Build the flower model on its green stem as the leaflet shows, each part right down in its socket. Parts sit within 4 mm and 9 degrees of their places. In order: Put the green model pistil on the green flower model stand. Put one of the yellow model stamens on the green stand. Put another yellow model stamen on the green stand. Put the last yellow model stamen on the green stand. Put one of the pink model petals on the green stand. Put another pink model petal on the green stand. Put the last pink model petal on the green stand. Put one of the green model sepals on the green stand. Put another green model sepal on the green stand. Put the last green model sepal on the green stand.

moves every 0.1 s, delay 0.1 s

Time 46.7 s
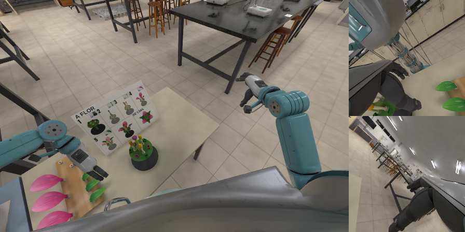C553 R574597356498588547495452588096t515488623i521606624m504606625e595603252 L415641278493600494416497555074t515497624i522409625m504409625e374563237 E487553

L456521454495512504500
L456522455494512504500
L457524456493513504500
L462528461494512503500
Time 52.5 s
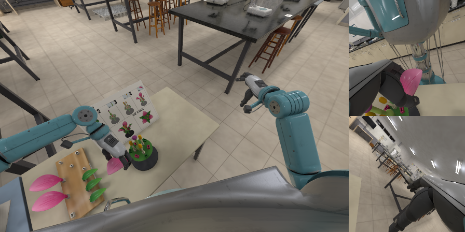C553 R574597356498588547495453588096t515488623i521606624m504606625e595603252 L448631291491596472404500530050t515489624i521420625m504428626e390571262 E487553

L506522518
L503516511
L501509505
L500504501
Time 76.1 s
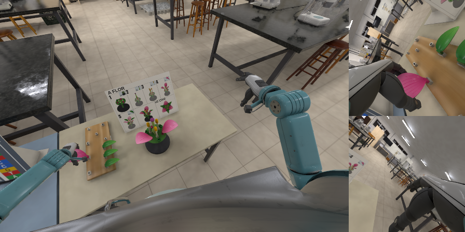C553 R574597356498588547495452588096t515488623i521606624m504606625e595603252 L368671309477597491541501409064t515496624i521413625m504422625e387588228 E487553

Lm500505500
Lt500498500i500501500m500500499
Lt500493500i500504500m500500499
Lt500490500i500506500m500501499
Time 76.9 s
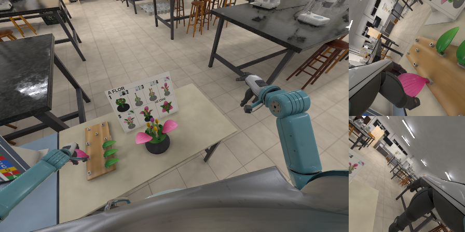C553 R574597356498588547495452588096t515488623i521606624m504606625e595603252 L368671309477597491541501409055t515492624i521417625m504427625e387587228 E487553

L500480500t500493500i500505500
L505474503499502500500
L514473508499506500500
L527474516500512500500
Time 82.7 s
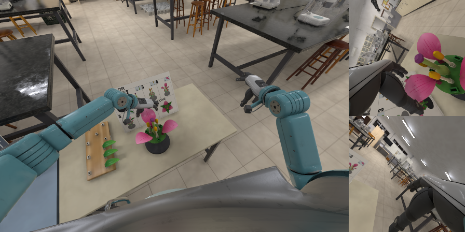C553 R574597356498588547495452588096t515488623i521606624m504606625e595603252 L464630359487596526412501453090t515506624i521401626m504400625e410574277 E487553

L497468506
L498480503
L499491501
L500498500
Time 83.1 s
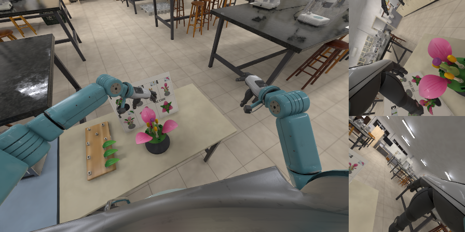C553 R574597356498588548495452588096t515488623i521606624m504606625e595603252 L463620360487596526412501453090t515506624i521401626m504400625e409570278 E487553

hold
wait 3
Lt500501500i499499500m500506500
Lt500503500i497497500m500524494
Lt500505499i495495499m501546475
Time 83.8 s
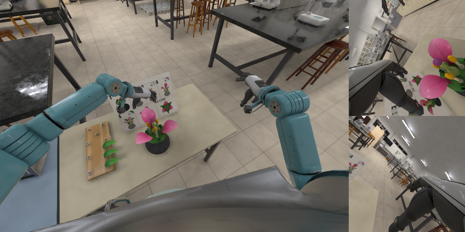C553 R574597356498588547495452588096t515488623i521606624m504606625e595603252 L463620360487596526412501452088t515507624i520399625m504410624e409570278 E487553

Lt500505499i495495499m502545458
Lm502529459
hold
hold
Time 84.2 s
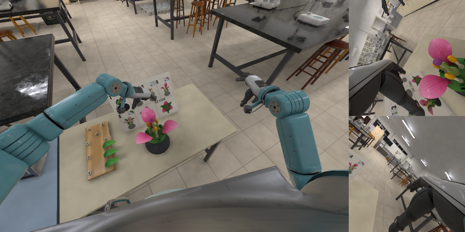C553 R574597356498588547495452588096t515488623i521606624m504606625e595603252 L463620360487596526412501453072t515512623i515395623m506456578e409570278 E487553

Lm500501496
hold
hold
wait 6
L496503495501497500500t501494502i500506502
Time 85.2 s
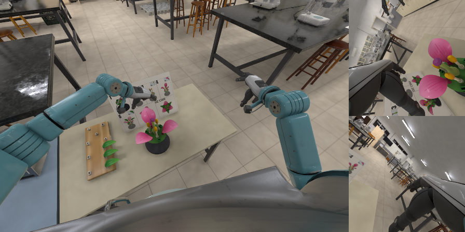C553 R574597356498588547495452588096t515488623i521606624m504606625e595603252 L463620360487596526412501453072t515512623i515394623m506457575e409570278 E487553

L491507490503493501500t501488501i500514502
L486512484504489502500t500485501i500518502
L483515480504487503500t500489500i500513500
L479519476505484504500t500490500i500511500
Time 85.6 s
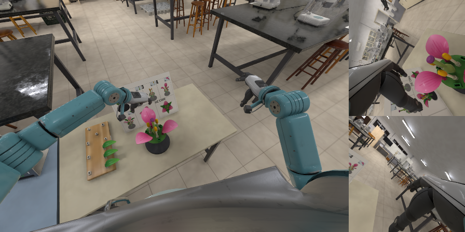C553 R574597356498588548495452588096t515488623i521606624m504606625e595603252 L457625354481594528420501441048t515497625i515412626m506457575e403574271 E487553

L476521473506481504500t500488500i500511500
L474522470506479505500t500488500i500512500
L472523469506478506500t500490500i500512500
L472523469506477507500t500491500i500505500
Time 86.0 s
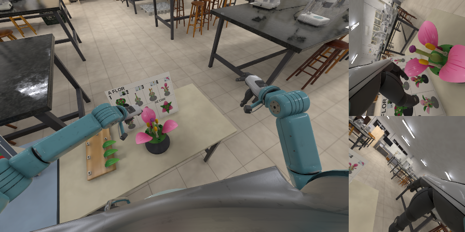C553 R574597356498588547495452588096t515488623i521606624m504606625e595603252 L448633344468591528437502423030t515486625i515424625m506457575e398581261 E487553

L472524470505477507500t500491500i500505500
L472524470504478508500t500501500
L471524470504478508500t500497499i500509499m500500498
L471524470504478508500t500496500i500502500m500499500e506515479
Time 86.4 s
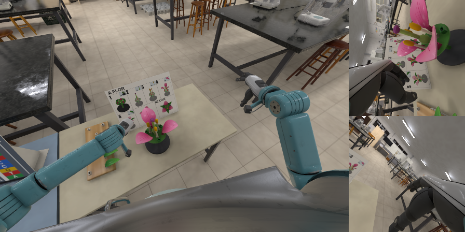C553 R574597356498588547495452588096t515488623i521606624m504606625e595603252 L435642330451585521464503407021t515480625i516430626m506457574e398591248 E487553

L472524470503478509500t500495499i500502499e508513483
L472524470502478509500t500499500i500498500m500500501e510513486
L472524471501478509500t500499500
L473524472500478508500
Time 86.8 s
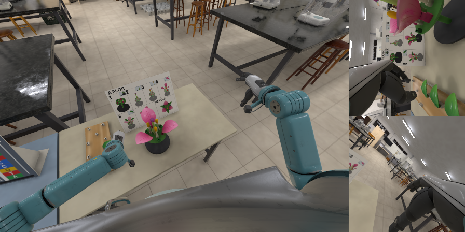C553 R574597356498588547495453588096t515488623i521606624m504606625e595603252 L421653316436577504499505400016t515476624i516432625m506456574e402598238 E487553

L474524473500479508500
L475524474499481508500
L477524477499483507500
L483523484499487505500
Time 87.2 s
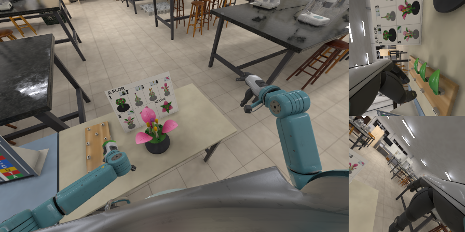C553 R574597356498588548495452588096t515488623i521606624m504606625e595603252 L411662305430570486524505403016t515475624i516432625m506457574e407601236 E487553

L490521490500492503500
L495519494500496502500
L496516496500497501500
L498512499
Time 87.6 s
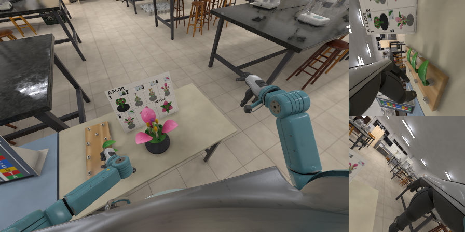C553 R574597356498588547495452588096t515488623i521606624m504606625e595603252 L407670301429567478535506406015t515475624i516432625m506457574e412604235 E487553

L500509500
hold
hold
hold
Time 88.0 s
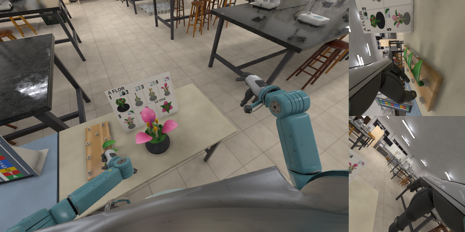C553 R574597356498588548495452588096t515488623i521606624m504606625e595603252 L407673300429567478535506407015t515475624i516432625m506457574e414604236 E487553

L499500500
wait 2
L500508500
L500516500
L500520501
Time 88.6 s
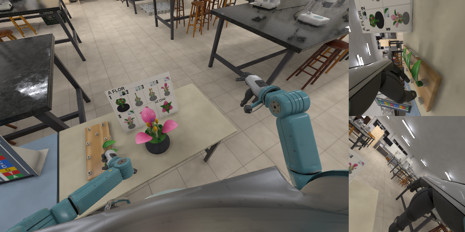C553 R574597356498588547495452588096t515488623i521606624m504606625e595603252 L406677300429567477535506407015t515475624i516432625m506457574e416605237 E487553

L500518501499501500500
L500511500
hold
hold
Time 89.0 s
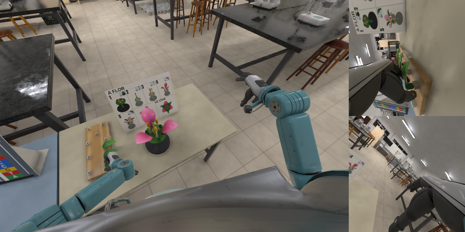C553 R574597356498588547495452588096t515488623i521606624m504606625e595603252 L407681300429566477535506406015t515475624i516432625m506457574e419606238 E487553

hold
Lt500495500i500504500
hold
Lt500495500
Lt500496500i500504500
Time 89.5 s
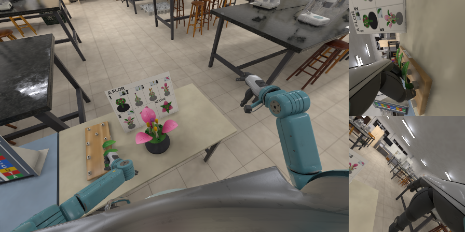C553 R574597356498588547495452588096t515488623i521606624m504606625e595603252 L407681300429566478535506406009t516470624i516436625m506457574e419606238 E487553

Lt500496500i500504500
Lt500496500i500504500
Lt500499500i499500500
Lt500495498i500505498m500500499
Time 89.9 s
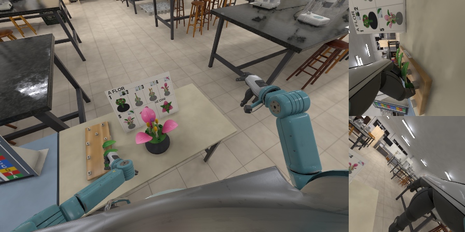C553 R574597356498588548495452588096t515488623i521606624m504606625e595603252 L407681300429566477535506406006t516468625i516438626m506457574e419606238 E487553

Lt500490497i501510497m500500497
Lt501487496i502512496
L500498500i502510497m500500497e497498502
L500493500i502510497m500500497
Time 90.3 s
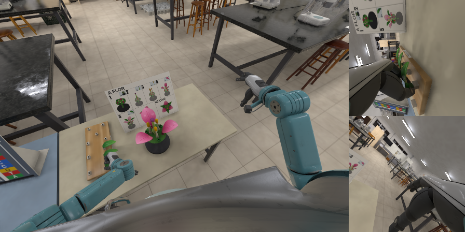C553 R574597356498588547495452588096t515488623i521606624m504606625e595603252 L406682300429566477535505406004t516467624i516440625m506456572e419606238 E487553

L501486500m500500497
L501478500m500500497
L506475498499502499500
L517475496496507497500m500500497
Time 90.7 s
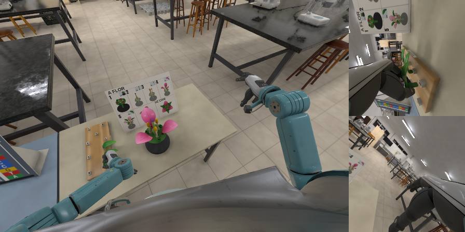C553 R574597356498588548495452588096t515488623i521606624m504606625e595603252 L407673300429567478534505406003t516466624i516440625m506456568e413604236 E487553

L534479493492515494500
L551483490489523492500m500500497e489496493
L563486491488529491500e492497497
L568487496489533491500e496498502
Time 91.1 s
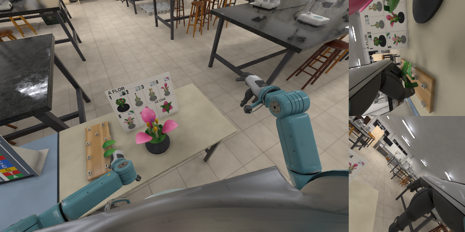C553 R574597356498588548495452588096t515488623i521606624m504606625e595603252 L427666297431572490504490401003t516466624i516440625m506456565e409603233 E487553

L569486501492536491500m500499498e499498506
L569484505496537492500e500497511
L567481509501538493500e500496514
L564478513505538494500e500496517
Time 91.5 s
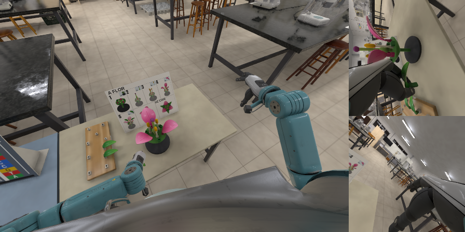C553 R574597356498588548495452588096t515488623i521606624m504606625e595603252 L456659300442579519452486414004t516466624i516440625m506455563e408602237 E487553

L560474519510537496500e500494521
L555471525514535497500e501492525
L545472531515529497500
L531478534513522498500
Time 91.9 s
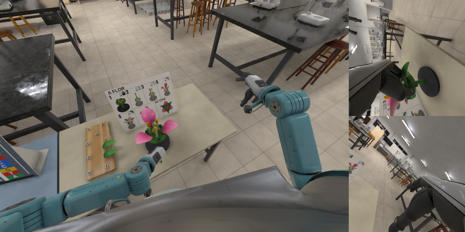C553 R574597356498588547495452588096t515488623i521606624m504606625e595603252 L477649309461576553419499442004t516466624i516440625m506455563e409600244 E487553

L516490532510515499500
L502505527505508499500
L495512520502503499500
L494511514
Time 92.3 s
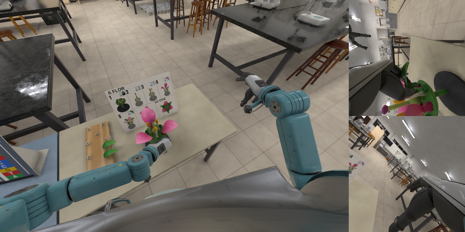C553 R574597356498588547495452588096t515488623i521606624m504606625e595603252 L483647322473569567409506458004t516466624i516440625m506455563e409597251 E487553

L496507507
L498503503
hold
hold
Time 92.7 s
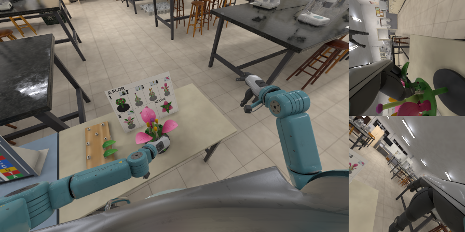C553 R574597356498588548495452588096t515488623i521606624m504606625e595603252 L481649324474569567409506458004t516466624i516440625m506455563e410596252 E487553

hold
L499501502
L499501504500499500500
L498502506
L497502506500499501500
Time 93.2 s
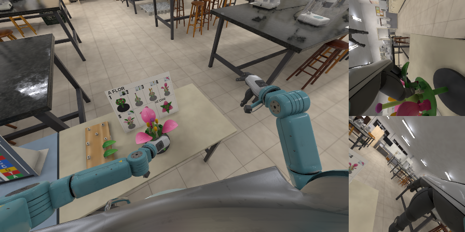C553 R574597356498588547495452588096t515488623i521606624m504606625e595603252 L481650326473569567410506457004t516466624i516440625m506455563e410596252 E487553

L497504505500499501500
L499506504500499500500
L500509502
L500510500t502488496i501510497
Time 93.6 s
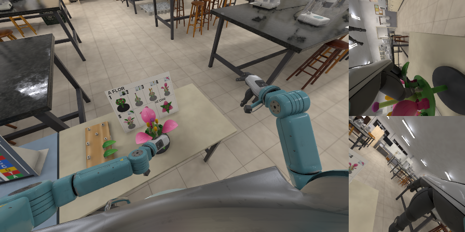C553 R574597356498588547495452588096t515488623i521606624m504606625e595603252 L480652328472569567410506456004t516466624i516440625m506455563e411597252 E487553

L500510499
L500509500
L500506500
hold
